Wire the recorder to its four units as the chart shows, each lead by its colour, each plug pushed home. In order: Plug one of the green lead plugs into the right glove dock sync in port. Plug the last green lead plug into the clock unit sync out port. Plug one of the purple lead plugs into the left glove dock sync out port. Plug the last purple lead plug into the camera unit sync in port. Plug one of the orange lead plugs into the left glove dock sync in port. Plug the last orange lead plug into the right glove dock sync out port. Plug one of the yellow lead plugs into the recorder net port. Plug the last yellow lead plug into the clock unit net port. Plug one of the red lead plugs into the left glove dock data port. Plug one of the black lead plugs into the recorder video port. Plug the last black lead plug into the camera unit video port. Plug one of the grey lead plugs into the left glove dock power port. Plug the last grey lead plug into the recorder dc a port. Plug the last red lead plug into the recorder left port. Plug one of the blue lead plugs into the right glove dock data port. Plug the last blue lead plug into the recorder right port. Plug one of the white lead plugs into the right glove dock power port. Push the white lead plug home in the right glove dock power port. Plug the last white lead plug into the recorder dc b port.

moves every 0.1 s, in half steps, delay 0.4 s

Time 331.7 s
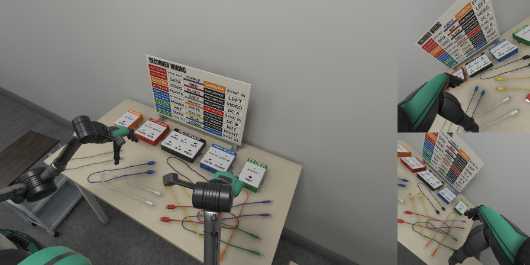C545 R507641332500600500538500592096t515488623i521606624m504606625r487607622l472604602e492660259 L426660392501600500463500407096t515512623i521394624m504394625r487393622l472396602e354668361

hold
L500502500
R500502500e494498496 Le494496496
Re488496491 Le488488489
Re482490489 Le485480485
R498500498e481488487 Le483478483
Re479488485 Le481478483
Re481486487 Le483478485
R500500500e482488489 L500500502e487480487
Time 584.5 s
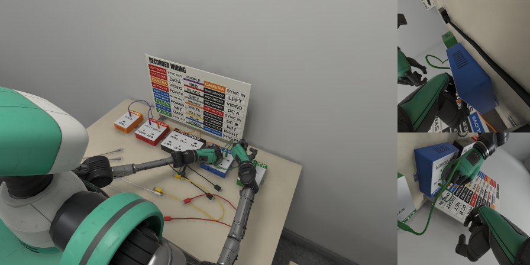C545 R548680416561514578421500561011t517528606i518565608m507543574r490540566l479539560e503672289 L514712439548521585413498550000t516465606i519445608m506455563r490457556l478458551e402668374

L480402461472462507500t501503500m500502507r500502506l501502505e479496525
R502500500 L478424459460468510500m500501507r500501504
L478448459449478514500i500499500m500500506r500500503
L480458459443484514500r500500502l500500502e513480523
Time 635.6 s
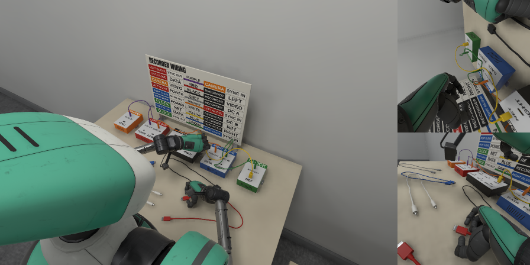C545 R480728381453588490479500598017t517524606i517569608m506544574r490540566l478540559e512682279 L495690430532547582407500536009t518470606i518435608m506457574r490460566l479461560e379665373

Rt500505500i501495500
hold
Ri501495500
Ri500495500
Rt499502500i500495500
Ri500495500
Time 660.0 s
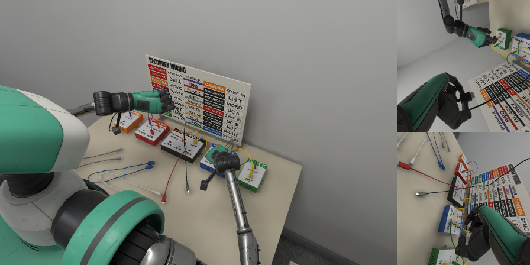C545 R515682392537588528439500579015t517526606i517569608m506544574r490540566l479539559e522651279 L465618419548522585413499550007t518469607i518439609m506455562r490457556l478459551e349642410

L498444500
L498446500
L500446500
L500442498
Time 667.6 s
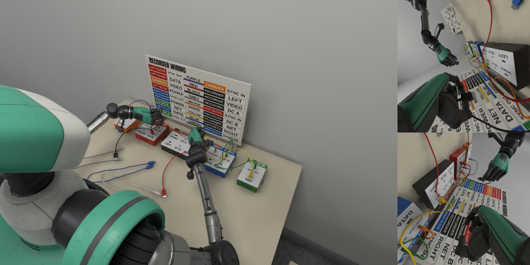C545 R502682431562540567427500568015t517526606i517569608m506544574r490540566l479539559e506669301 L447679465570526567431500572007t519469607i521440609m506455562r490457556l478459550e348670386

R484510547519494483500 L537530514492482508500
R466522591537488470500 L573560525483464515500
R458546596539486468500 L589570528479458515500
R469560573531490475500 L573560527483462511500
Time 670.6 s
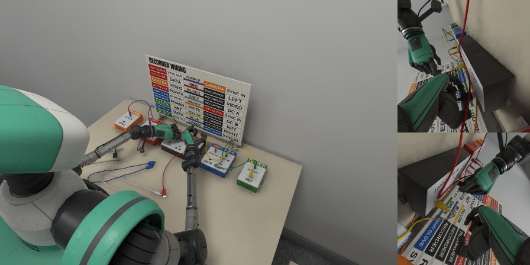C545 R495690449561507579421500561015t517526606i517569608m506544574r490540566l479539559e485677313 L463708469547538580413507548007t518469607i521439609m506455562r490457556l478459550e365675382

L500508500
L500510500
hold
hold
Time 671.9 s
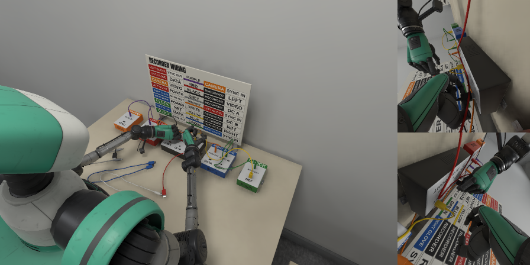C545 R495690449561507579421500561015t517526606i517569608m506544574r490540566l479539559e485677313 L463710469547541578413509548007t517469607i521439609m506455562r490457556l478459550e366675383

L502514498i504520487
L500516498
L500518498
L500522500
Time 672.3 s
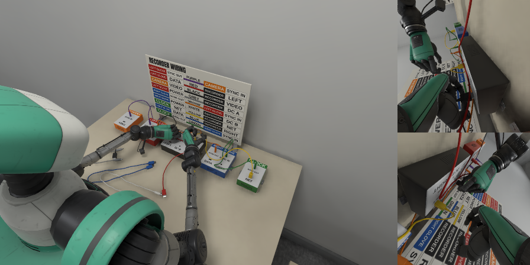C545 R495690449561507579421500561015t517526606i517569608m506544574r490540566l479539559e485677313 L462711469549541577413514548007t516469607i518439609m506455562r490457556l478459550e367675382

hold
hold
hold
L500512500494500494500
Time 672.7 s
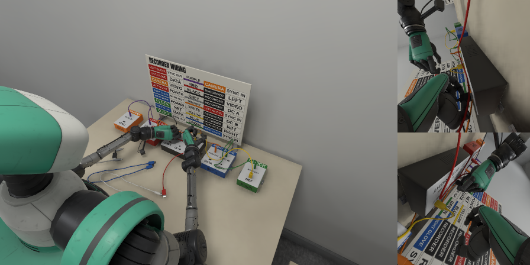C545 R495690449561507579421500561015t517526606i517569608m506544574r490540566l479539559e485677313 L462712469549541577413515548007t515468607i518439609m506455562r490457556l478459550e369675382

L498512500493500488500
L500516500494500490500
L500520500
L500520500
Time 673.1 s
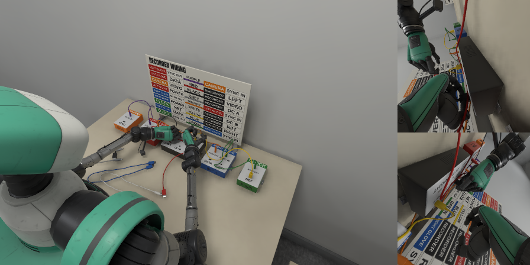C545 R495690449561507579421500561015t517526606i517569608m506544574r490540566l479539559e485677313 L462713469549541577413515548007t514468607i518439609m506455562r490457556l478459550e369675381

L500520500498500500500
hold
hold
hold
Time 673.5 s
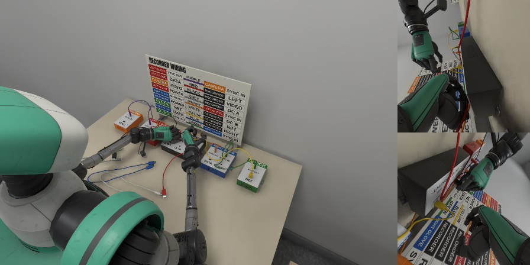C545 R495690449561506579421500561015t517526606i517569608m506544574r490540566l479539559e485677313 L462713469552540576415521547007t513468606i518438609m506455562r490457556l478459550e371675381

R514474497494500506500 L500508500t506483491
R526448491488500509500 L500500500t506488495i503514491m500501503r500501502l501501501
R531440487488500509500 Lt505498498i501502496m500502507r500501504l501501503
R523454487490498508500 L500496498t503506500i499493498m500501507r500504507l501503506
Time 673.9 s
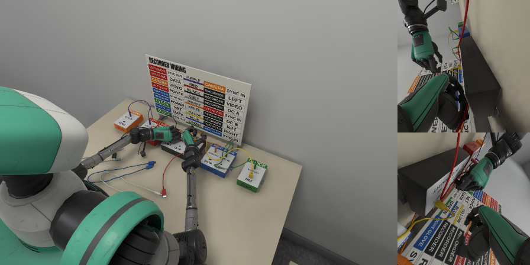C545 R495690449561507579421500561015t517526606i517569608m506544574r490540566l479539559e485677313 L462713469552540575415522548007t513468606i518438609m506455562r490457556l478459550e371675381

R512474493 L493482484500498502500t503507500i498492499m500501508r500502508l501502507
R504488498498500502500 L487462469500494506500t502508501i498491500m500500506
L483448465497488512500t501504500i499496500e432508487
L487440469493482514500t500501500i500499500l500500501e448506488
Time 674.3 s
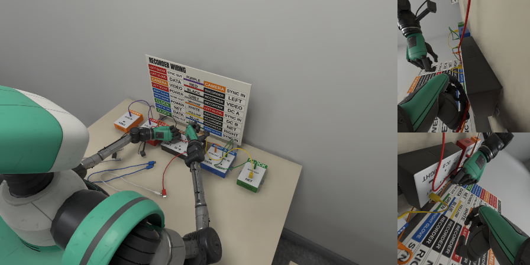C545 R499682447561514578421500562015t517526606i517569608m506544574r490540566l479539559e497672312 L462713469552541575415521547006t514468606i519438609m506456565r490458558l478459552e370676381

L489436474491476514500i500501500r500500501l500499501e477510477
L487434471481474515500e503514470
L480430463469474521500
R500502498 L470434455459476524500
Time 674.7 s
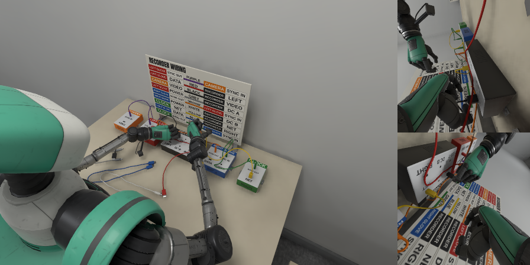C545 R500679446560517578421500561015t517526606i517569608m506544574r490540566l479539559e502669311 L460707464547543577412518544018t517476607i517429608m506457574r490460565l479462558e361677378

L464444450451478526500
L466454448447482524500
L470458449447482520500
L478468459457486514500e521484531
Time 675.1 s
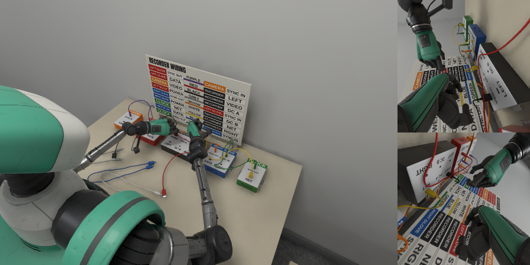C545 R500679446560517578421500561015t517526606i517569608m506544574r490540566l479539559e502669311 L457694458529557577405512528018t517476606i517430608m506457574r490460566l479461559e360680373

L489482478476494509500
hold
hold
L500500500
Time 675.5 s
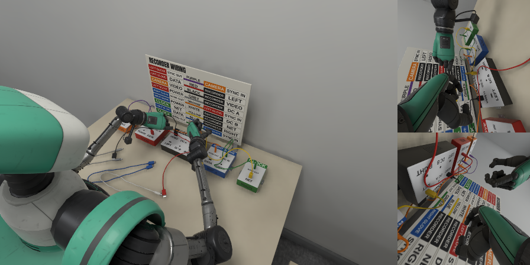C545 R500679446560517578421500561015t517526606i517569608m506544574r490540566l479539559e502669311 L448683445507585553401502510017t517476606i517430608m506457574r490460566l479461559e366678377

hold
hold
R498498498
hold
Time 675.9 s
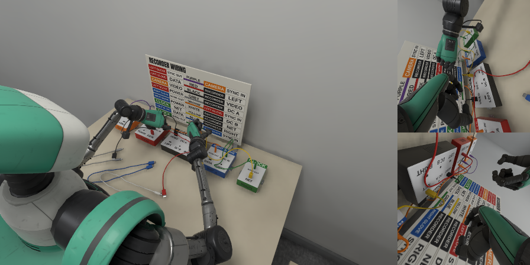C545 R500679446560517578421500561015t517526606i517569608m506544574r490540566l479539559e502669311 L447682444504588547400500509017t517476606i517430608m506457574r490460566l479461559e367677378

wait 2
B500502500
B500508500
B500518500
B500528499
B500537499
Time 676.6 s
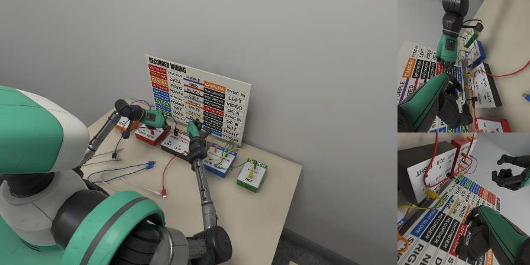C545 R500679446560517578421500561015t517526606i517569608m506544574r490540566l479539559e502670311 L447682444504588547400500509017t517476606i517430608m506457574r490460566l479461559e367677378

B499544499
B499550499
B499555499
B500559499
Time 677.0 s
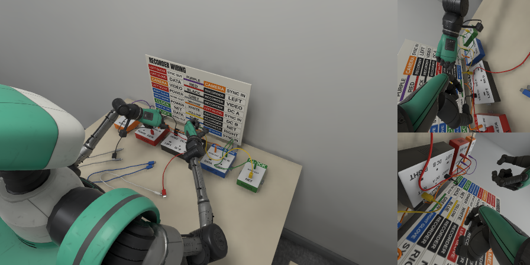C545 R494679450560517578421499561015t517526606i517569608m506544574r490540566l479539559e493669316 L441682447504588547400499509017t517476606i517430608m506457574r490460566l479461559e358677384

B500561498
B500561498
B499560499
B499557499
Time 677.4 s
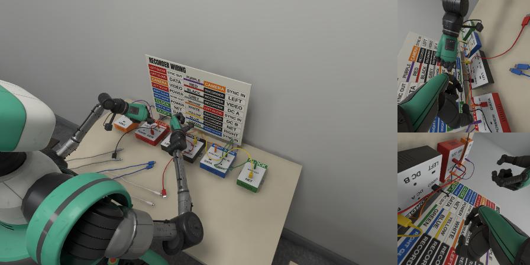C545 R475679460561517578421499562015t517526606i517569608m506544574r490540566l479539559e473669326 L423682457504588547400500510017t517476606i517430608m506457574r490460566l479461559e339677394

B499552499
B500546499
B500538499
B500529499
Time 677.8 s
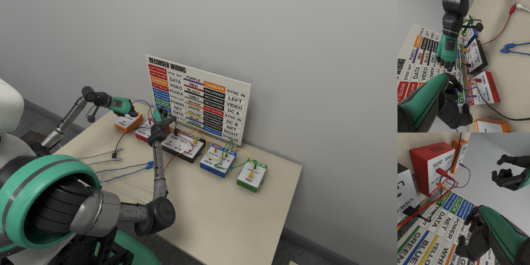C545 R456679470561517577421500562015t517526606i517569608m506544574r490540566l479539559e457670335 L404682468505588547401500510017t517476606i517430608m506457574r490460566l479461559e323677403

B500520499
B500511500
hold
hold
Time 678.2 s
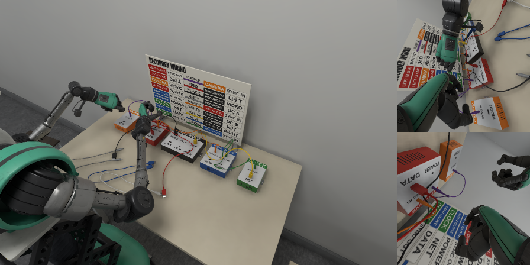C545 R438679480561517577422500562015t517526606i517569608m506544574r490540566l479539559e438670345 L386682478505588547401500510017t517476606i517430608m506457574r490460566l479461559e304677414

hold
hold
hold
L501516468478500501500t500501500i500499500e496498504
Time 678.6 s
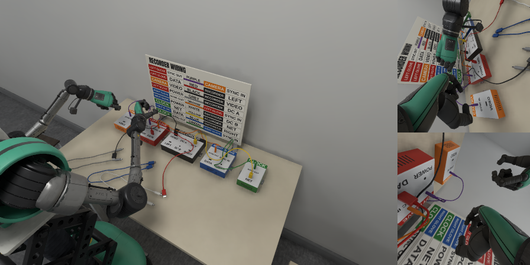C545 R435679482561517577422500562015t517526606i517569608m506544574r490540566l479539559e436670347 L383682480505588547401500510017t517476606i517430608m506457574r490460566l479461559e301677416

L507534434456500504500e496498504
L508546416444500506500e504502494
L508550416444500506500e502504494
L506558418444500504500e496504492
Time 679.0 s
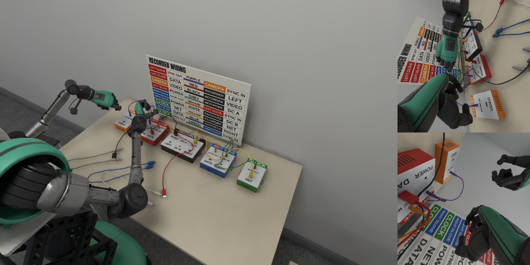C545 R436679482561517577422500562015t517526606i517569608m506544574r490540566l479539559e436670347 L383682480505588547401500510017t517476606i517430608m506457574r490460566l479461559e301677416

L505568424446500504500
L505582436454500504500e493508482
L504594450466500503500e485506487
L501592468478500503500
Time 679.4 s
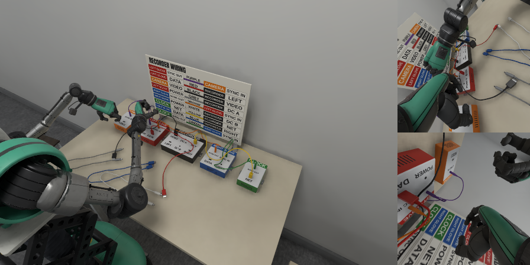C545 R436679482561517577422500562015t517526606i517569608m506544574r490540566l479539559e436669346 L384691464501599515401500510019t517477606i517429608m506457574r490460566l479461559e301677415

L501580480486500501500
L500546490
L500518496
L500502498500500498500
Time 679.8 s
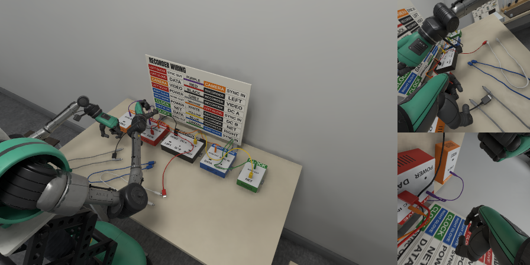C545 R436679482561517577422500562015t517526606i517569608m506544574r490540566l479539559e436669346 L385707449498598483401500510019t517477606i517429608m506457574r490460566l479461559e299679412

hold
L500498500
hold
hold
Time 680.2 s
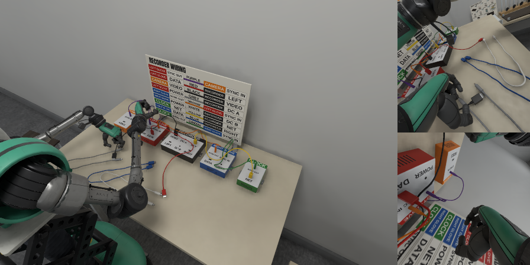C545 R436679482561517577422500562015t517526606i517569608m506544574r490540566l479539559e436669346 L385718446497597476401500510019t517477606i517429608m506457574r490460566l479461559e299680410

hold
L502498500
hold
hold
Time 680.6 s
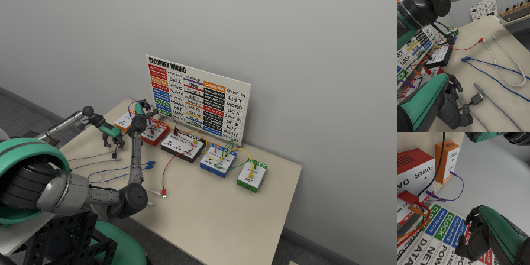C545 R436679482561517577422500562015t517526606i517569608m506544574r490540566l479539559e436669346 L385718446498597476401500510019t517477606i517429608m506457574r490460566l479461559e299680410

hold
L497524486500492500500
L495546472500484500500
L495550470500484502500
L497538480500488500500
L498528490
L500520496
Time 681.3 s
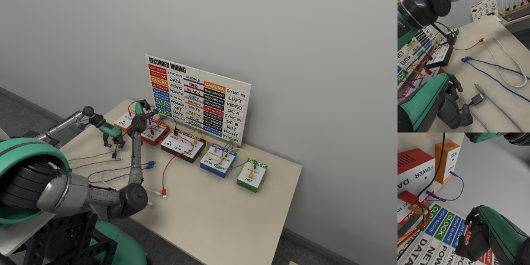C545 R436679482561517577422500562015t517526606i517569608m506544574r490540566l479539559e436669346 L385719445498597476400501509019t517477606i517429608m506457574r490460566l479461559e299680409

L500510500
hold
hold
Lt500495500i500505500
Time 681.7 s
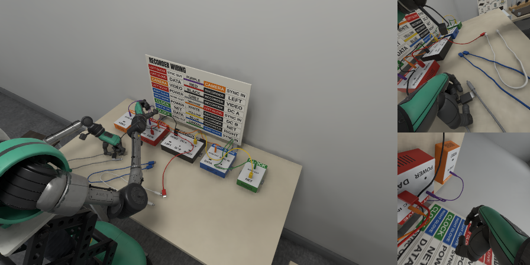C545 R436679482561517577422500562015t517526606i517569608m506544574r490540566l479539559e436669346 L384728441500597476400500500019t517477606i517429608m506457574r490460566l479461559e296682403

hold
hold
Li501505500
hold
Li501505500
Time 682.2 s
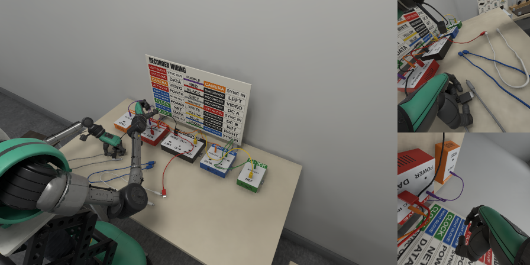C545 R436679482561517577422500562015t517526606i517569608m506544574r490540566l479539559e436669346 L384729441500597476400500500018t517476606i517430607m506457574r490460566l479461559e296682403

L500500500t500497501i500505501
L500494500
L500486500t499500500i500501499
L498476500t500497498i501503497m500500499r500500499l500500499
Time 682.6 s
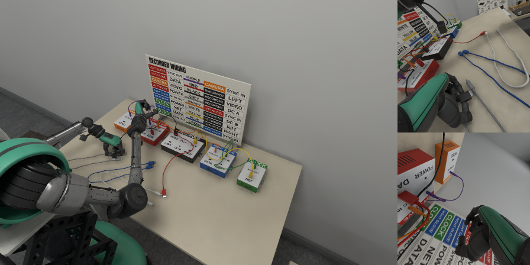C545 R436679482561517577422500562015t517526606i517569608m506544574r490540566l479539559e436669346 L384729441500597476400500500010t518472606i518437608m506457574r490460566l479461559e296682403

L500470500t500496497i501504496m500500497r500500497l500500497
L500468500t501498499i501502499
L500472500t500498499i500503499m500500497r500500497
Lt500499500m500500497r500500497l501499498
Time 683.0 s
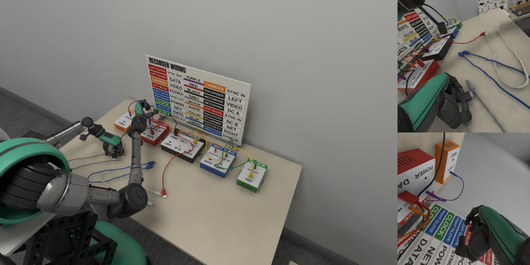C545 R436679482561517577422500562015t517526606i517569608m506544574r490540566l479539559e436669346 L384727441500597476400500500009t517472607i518439608m506457574r490460566l479461559e296682403

Li500504499m500500497l501499498
hold
Lm500500497r500499498l500500498
hold
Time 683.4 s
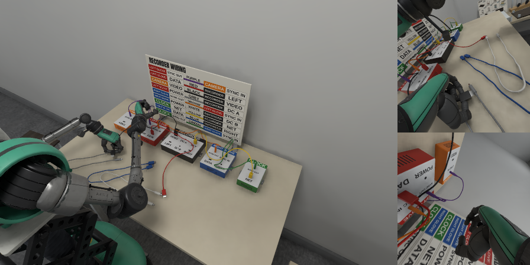C545 R436679482561517577422500562015t517526606i517569608m506544574r490540566l479539559e436669346 L384722441500597476400500500007t518470606i518439608m507457571r490460563l478461557e295682404

hold
L500500498
hold
hold
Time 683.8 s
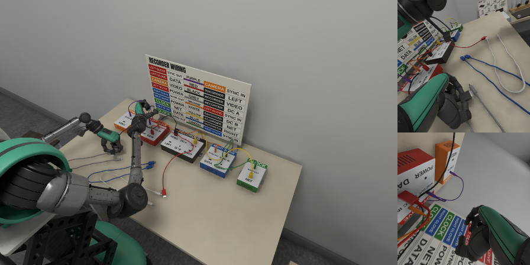C545 R436679482561517577422500562015t517526606i517569608m506544574r490540566l479539559e436669346 L384722441500597476400500500007t518470606i518439608m507457568r490460561l479460555e295682404

hold
L500452510508502500500t500497498i501506497m500499499r500499499l500499499
L499404520516504501500m500499498r500499498
L500382536528508499500t500495498i501507497l500499498e506486540
L500394546536514500500t500494498i501508497m500499498r500499498e508484544
L501420562546518498500t501493497i502509496
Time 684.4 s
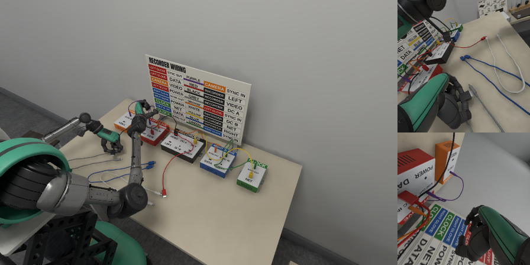C545 R436679482561517577422500562015t517526606i517569608m506544574r490540566l479539559e436669346 L384719441500597477400500500007t518470606i518439608m507456566r490459559l478460553e295682404

L501446572552520496500t500496498i501507497r500499498
L501470576556520492500m500500499
L501482576558520491500
L501492576559520489500t501495497i502508496
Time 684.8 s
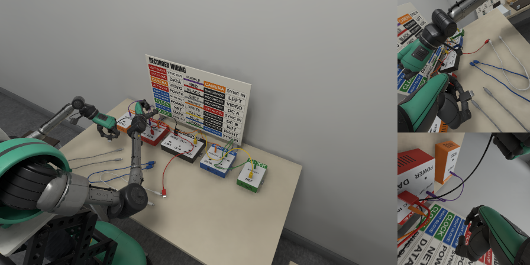C545 R436679482561517577422500562015t517526606i517569608m506544574r490540566l479539559e436670346 L384698451501600502400500509007t517469606i518439608m507455564r490457557l478459551e296679413

L499496576559522487500t501494497i502509495
L499500576557522484500t501492496i502511494
R494500498 L499502576557520480500t500491496
R464502490504500496500 L501504576555520478500t500490495i502512493
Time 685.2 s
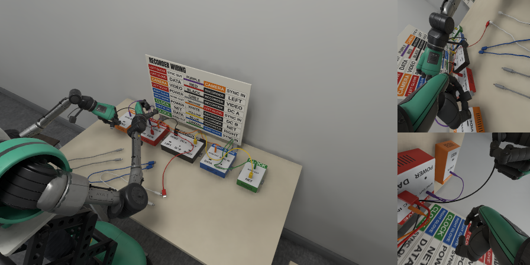C545 R436679482561517577422500562015t517526606i517569608m506544574r490540566l479539559e436670346 L385693466508593536402500522007t517469606i518439608m507455563r490457556l478459551e293676417

R435506483508498492500 L501504576555522476500
R423520479510498492500 L501508570551522476500
R431532481510500492500 L499512566547520476500i502512494e479478521
R451548486506500494500 L498510548533512483500e489484516
